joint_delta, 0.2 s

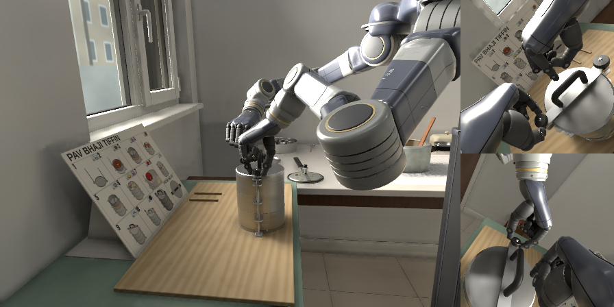R joints 45 70 -96 95 103 -37 -42, 472 -4 201, 9 32 -94, 24 91 33, 0, tips 21 44 81, 17 48 124, 6 43 74, -10 40 66, -22 39 60. L joints 43 61 -93 119 29 -84 62, 433 79 189, 1 0 -100, -98 20 -1, 10, tips 11 -29 124, 18 -64 125, 7 -44 69, -10 -41 63, -21 -40 56. Torso joints 634. Base. Camera 354 830 429, 18 -95 -25, -98 -18 -5

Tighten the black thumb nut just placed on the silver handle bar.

R500500500500500500500500i500500500m500500500r500500500l500500500 L501500499501500500500490t498484497i504515496m500500499r500500500l500500500
